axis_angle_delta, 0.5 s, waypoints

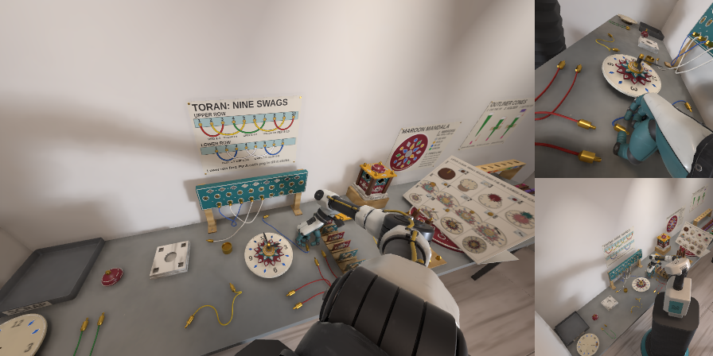R 258 -524 19, -22 17 -96, 65 76 -1, 11, tips 17 28 106, 17 66 108, 6 43 74, -10 40 66, -22 40 59. Base. Head -45 35. Camera 55 -69 717, 58 -58 -58, -71 -71 0

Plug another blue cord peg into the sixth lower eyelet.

position: 0.7 -0.1 2.2; rotation: -0.29 0.68 -0.67 20.2; gripper: 1.1; thumb: 0.0 0.0 0.0; index: 0.0 0.0 0.0; middle: 0.0 0.0 0.0; ring: 0.0 0.0 0.0; little: 0.1 -0.1 0.1
base: 0.0 0.0 0.0
